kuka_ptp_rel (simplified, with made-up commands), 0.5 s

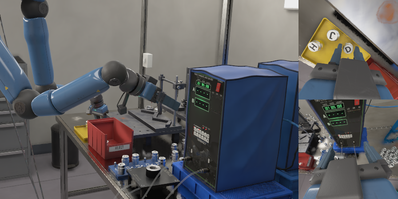R joints 4 30 90 44 -76 -43, 721 -107 398, 60 64 -49, 73 -69 0, 94. L joints 67 2 86 0 -70 0, 248 615 49, 12 28 -95, 92 -39 0, 39. Torso joints 769. Base. Camera 925 -1306 707, -21 95 -24, 97 22 4

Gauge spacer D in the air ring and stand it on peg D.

L: GRIP(0.4)
